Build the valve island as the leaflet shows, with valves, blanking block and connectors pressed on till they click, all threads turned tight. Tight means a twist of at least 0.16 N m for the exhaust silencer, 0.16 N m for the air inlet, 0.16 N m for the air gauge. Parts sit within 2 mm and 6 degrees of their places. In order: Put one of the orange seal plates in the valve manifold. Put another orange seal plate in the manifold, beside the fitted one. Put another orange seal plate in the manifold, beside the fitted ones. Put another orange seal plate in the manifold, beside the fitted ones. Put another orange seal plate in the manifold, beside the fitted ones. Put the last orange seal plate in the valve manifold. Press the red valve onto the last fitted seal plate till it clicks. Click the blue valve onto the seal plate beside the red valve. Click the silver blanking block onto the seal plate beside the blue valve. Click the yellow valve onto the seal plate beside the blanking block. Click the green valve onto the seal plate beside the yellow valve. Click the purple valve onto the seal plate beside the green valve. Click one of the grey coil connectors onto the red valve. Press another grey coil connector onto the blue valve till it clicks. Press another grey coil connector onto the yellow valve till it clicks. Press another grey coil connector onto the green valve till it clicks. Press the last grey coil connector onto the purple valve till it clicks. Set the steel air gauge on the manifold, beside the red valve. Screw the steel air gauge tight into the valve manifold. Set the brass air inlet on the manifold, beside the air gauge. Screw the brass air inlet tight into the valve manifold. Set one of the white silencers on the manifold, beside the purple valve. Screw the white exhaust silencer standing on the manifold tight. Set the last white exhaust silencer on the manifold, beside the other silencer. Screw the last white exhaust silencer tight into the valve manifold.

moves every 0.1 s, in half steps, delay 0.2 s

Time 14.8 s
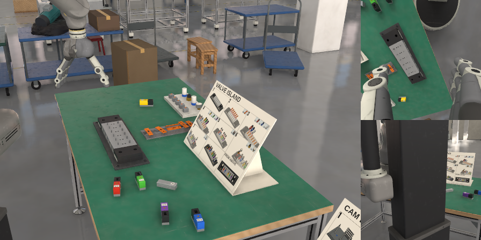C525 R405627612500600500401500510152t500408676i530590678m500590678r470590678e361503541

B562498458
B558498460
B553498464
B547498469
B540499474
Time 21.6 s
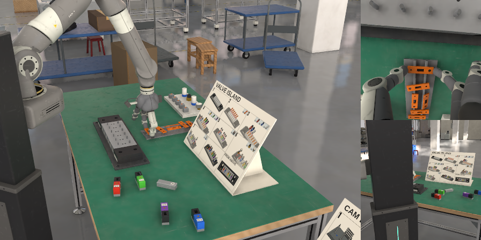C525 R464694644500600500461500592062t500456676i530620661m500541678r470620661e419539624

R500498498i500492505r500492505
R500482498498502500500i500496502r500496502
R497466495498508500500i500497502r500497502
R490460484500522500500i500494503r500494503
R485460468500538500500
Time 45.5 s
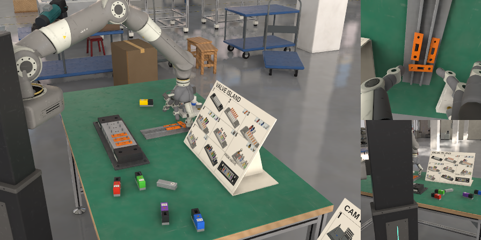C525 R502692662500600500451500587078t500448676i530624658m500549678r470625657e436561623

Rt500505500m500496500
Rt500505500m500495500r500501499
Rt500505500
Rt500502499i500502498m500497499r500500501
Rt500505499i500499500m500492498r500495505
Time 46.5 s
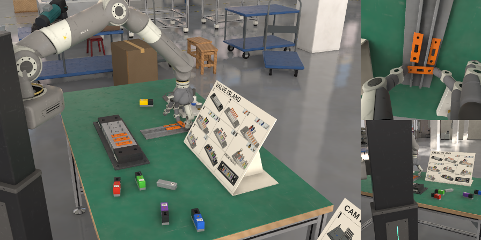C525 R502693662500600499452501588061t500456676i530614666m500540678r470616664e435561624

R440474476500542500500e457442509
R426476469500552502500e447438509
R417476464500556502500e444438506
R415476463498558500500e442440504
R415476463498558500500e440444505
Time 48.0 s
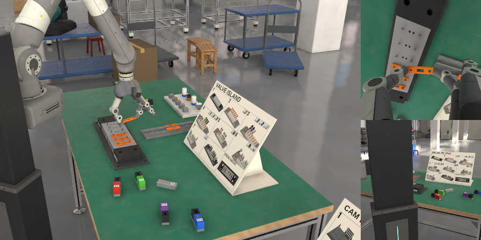C525 R441676637500600500582500558061t500456676i530608671m500540678r470607671e394521623

R475526489498516502500
R489530494498508502500
R496526499
R498514500
hold
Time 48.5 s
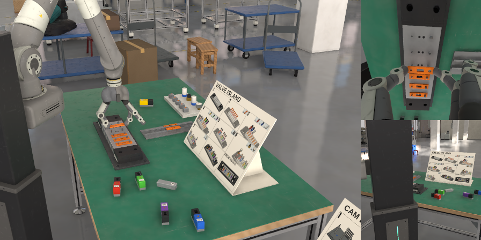C525 R431682632500600500593500537061t500456676i530608671m500540678r470607671e393522624

hold
R500500500
Re498502502
hold
hold
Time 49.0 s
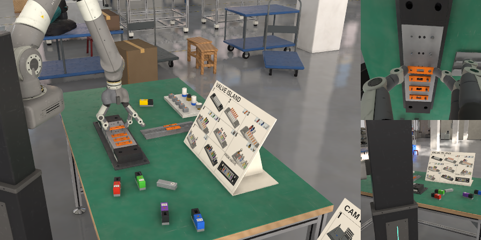C525 R431683632499600499593501537061t500456676i530608671m500540678r470607671e394523625

hold
R500500500502500500500
R500502500
R500504498
R500508500
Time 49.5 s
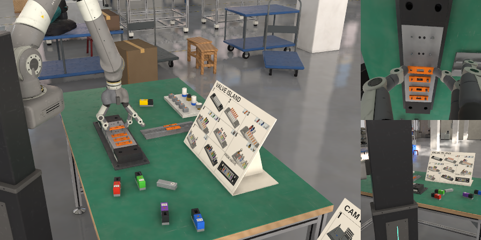C525 R431684632500600500593500537061t500456676i530608671m500540678r470607671e394523625

R500508500t500506499m500492499
R500506500t500502500m500498500
Rt500499500m500501500
Rt500497500m500502500
Rt500496500m500503500
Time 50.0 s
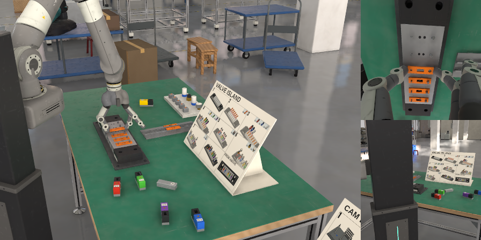C525 R431685632500600500593500537062t500455676i530608671m500541678r470607671e396524625

Rt500495500i500501499m500505500r500501499
Ri500508494m500506500r500509494
Rt500498500i500511492m500506500r500513490
Ri500511492m500505500
R502494500500500498500i500506495m500502500r500509492
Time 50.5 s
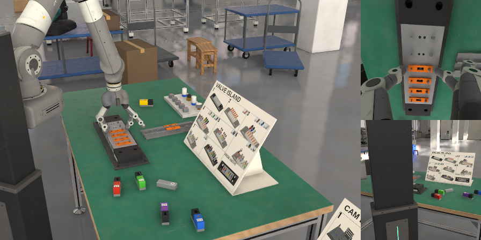C525 R431685632500600500593500537072t500451676i530609670m500546678r470612668e396524625

R502476502501500496500i500509492m500499500r500506495
R507460505503500493500t500505500i500508493m500495500r500505496
R528456515t500512500m500488500
R553466528t500512500m500488500
R581484544t500512500m500488500
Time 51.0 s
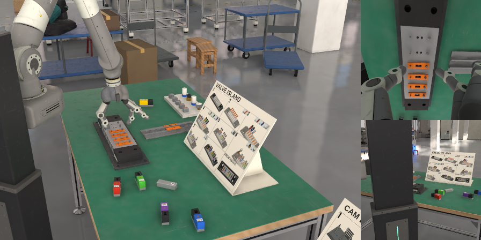C525 R432679633503600502593496537071t500452676i530623659m500546678r470625657e392520623

R601500552500498500500t500512500m500488500
R610512557t500512500m500488500e540558543
R610518559t500502500m500498500
R608522559t500505499i500497502m500494499r500498502
R608522557502498498500t500505500i500501499m500496500r500499500
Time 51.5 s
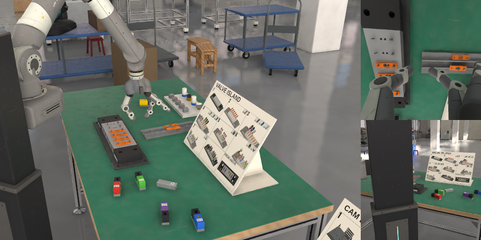C525 R457677646503600501592497538035t500470676i530624657m500528678r470625657e395528630

R599524551t500503499i500501500m500496499
R585526545t500505499i500497503m500493498r500498501
R565528535t500501500i500499500m500498500r500504497
R546530525502500500500t500503499i500499501m500495499r500504497
R525530513t500500501i500504496m500501501r500506495
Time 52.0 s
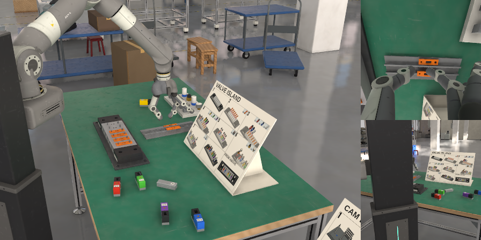C525 R484684660503600501592497539024t500474675i530622659m500522677r470618663e410548638

R507526505t500504499i500503498m500496499r500502498
R498514500t500499501i500504496m500503501r500502498
R498504500
Rr500502498
Ri500501499
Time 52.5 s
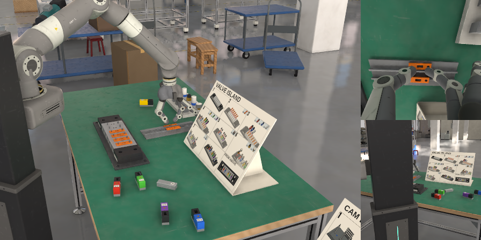C525 R488690663503600501592497539021t500476675i530623658m500521677r470623658e415557639

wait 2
R500502500
R500512500500500498500
R500520498
R500518500
R500512500
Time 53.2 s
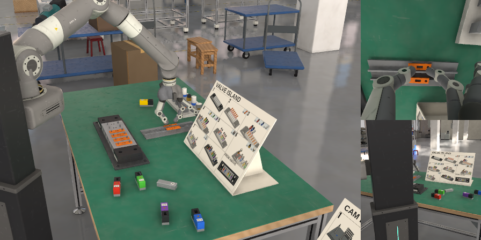C525 R488691663503600502592496539025t500475676i530625657m500523678r470625657e415557639

R500510500
R500506500
hold
R500504500
R496504503
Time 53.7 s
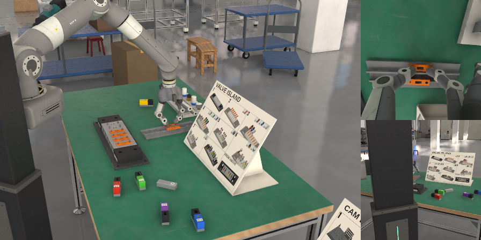C525 R488693663503600501592497539024t500475675i530625657m500523678r470625657e416558640

R493504506
R488504509502500498500
R486504511t500498501
R486504511
R486504511
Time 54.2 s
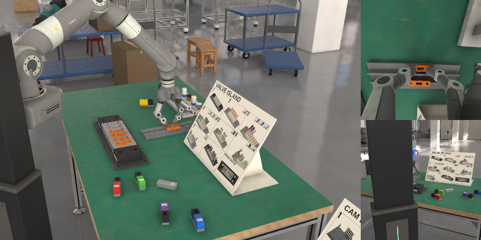C525 R487693664504600502592496539024t500476675i530625657m500523678r470625657e415557640

R486504511t500497502
R488506511t500496502
R488506509
R488508509
R486508509
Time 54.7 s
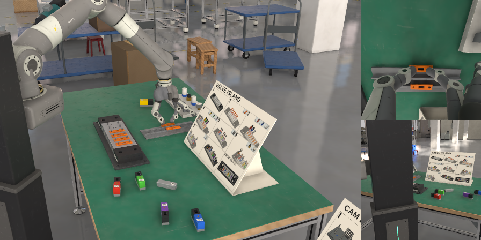C525 R484692666504600502592495539023t500476676i530625657m500523678r470625657e412557641

R486508509t500495501
R487506507t500495501
R489504506t500496501
Rt500501500
hold
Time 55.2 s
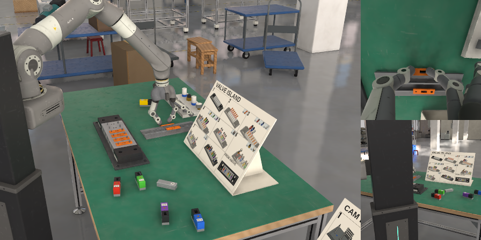C525 R480694669504600502592495539027t500472677i530625657m500523678r470625657e410557642

R500500500t500503499
hold
R500498498
R505494493
R514490487
R518490480
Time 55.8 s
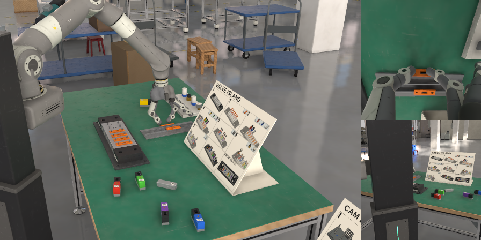C525 R480693669504600502592495539025t500474676i530625657m500523678r470625657e410557643

R519494475
R517500476498498502500
R516504478
R510508488500500500500
R501510496
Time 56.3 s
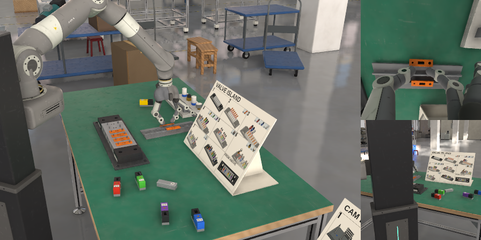C525 R485692663504600501592496539025t500474676i530625657m500523678r470625657e413555640

R498510498
R500508500
R499506504
R496506511
R495506515
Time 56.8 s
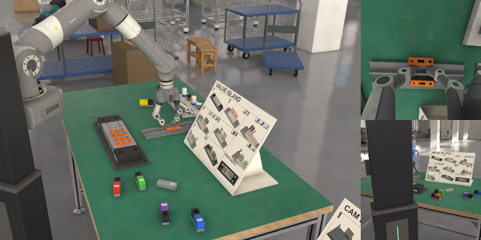C525 R485694662504600502592496539025t500475676i530625657m500523678r470625657e415556639

R493506516
R492504518t500499501
R492504520
R492502518t500498501
R493502514
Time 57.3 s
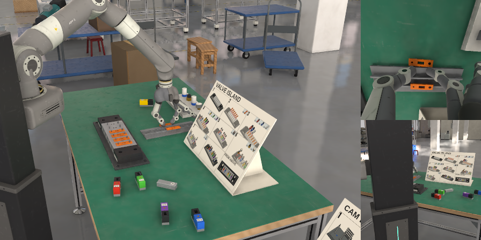C525 R484694666503600501592496539023t500476675i530625657m500523678r470625657e414557641

R496502509t500497501
Rt500498501
Rt500499500
hold
hold
R500500500500502500500t500501500
